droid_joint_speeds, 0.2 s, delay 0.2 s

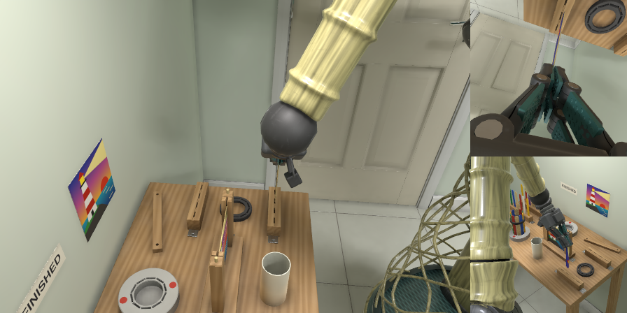R joints 139 -13 5 110 -30 -62 151, 616 -231 218, -32 -62 -72, 89 -46 0, 1. Torso joints 643. Base. Camera 952 330 691, -30 -74 -60, -93 38 0

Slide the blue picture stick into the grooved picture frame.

[0.35, 0.21, 0.06, 0.02, 0.02, -0.11, -0.18, 1.00, -0.002, 0.000, 0.000, 0.00]
